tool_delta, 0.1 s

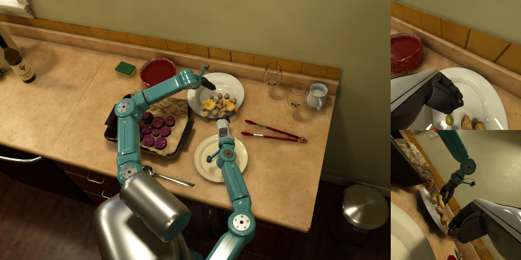R -25 1348 857, 21 72 66, -18 -64 75, 0, tips 17 40 124, 23 53 125, 5 56 125. L -79 1348 1067, 69 72 1, 48 -44 -76, 0, tips 15 -39 123, 20 -52 124, 5 -54 125. Camera 1421, -10 84 53, 99 12 0

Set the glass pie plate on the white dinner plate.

R502494504500500500501t503525488i497482491m500492496 L496497504501500500500t508474488i499514494m500511494
